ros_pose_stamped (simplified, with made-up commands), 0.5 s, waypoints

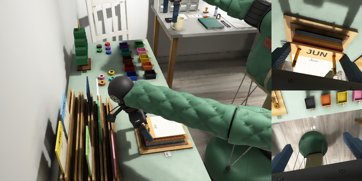R 608 -206 314, 0 0 -100, 0 -100 0, 110. L 823 200 51, -43 3 -90, -8 -100 0, 104. Camera 1006 752 684, -19 -76 -62, -97 24 1
right_pose: {position: {x: 0.6077, y: -0.2063, z: 0.3137}, orientation: {x: 1.000, y: 0.000, z: -0.001, w: 0.000}}
right_gripper: {position: 0.1100}
left_pose: {position: {x: 0.8233, y: 0.2005, z: 0.0508}, orientation: {x: -0.975, y: 0.037, z: 0.219, w: 0.009}}
left_gripper: {position: 0.1043}

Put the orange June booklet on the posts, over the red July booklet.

right_pose: {position: {x: 0.6078, y: -0.2066, z: 0.3136}, orientation: {x: 1.000, y: 0.000, z: -0.001, w: 0.001}}
left_pose: {position: {x: 0.8228, y: 0.2007, z: 0.0532}, orientation: {x: -0.976, y: 0.037, z: 0.215, w: 0.007}}
left_gripper: {position: 0.1100}
